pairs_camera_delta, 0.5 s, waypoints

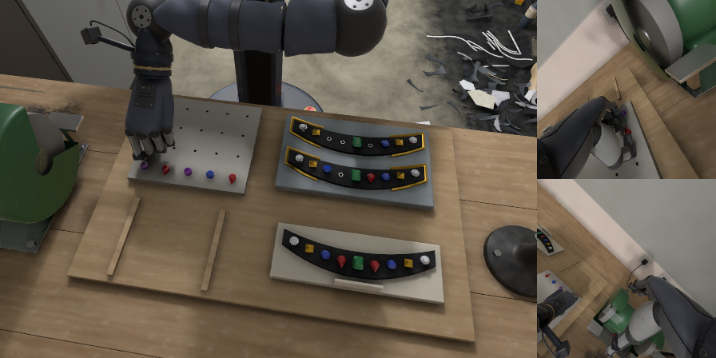R -325 -236 415, 0 50 87, 0 87 -50, 96, tips 15 -12 123, 21 106 124, 4 106 125, -13 107 122, -28 104 102. L -212 -58 681, -1 55 83, 13 -83 55, 6, tips 17 -31 107, 18 -62 108, 7 -43 74, -10 -40 66, -22 -39 60. Camera 585, 0 -50 -87

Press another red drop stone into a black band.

R: position x=+0 y=+0 z=+0 | L: position x=+2 y=-5 z=-9 rotation rx=+0.0 ry=+0.1 rz=+0.1 grip=-6 thumb thumb_x=+1 thumb_y=-4 thumb_z=-3 index index_x=+1 index_y=+5 index_z=-2 middle middle_x=+0 middle_y=+0 middle_z=-5 ring ring_x=+0 ring_y=+0 ring_z=-5 little little_x=+1 little_y=+0 little_z=-4
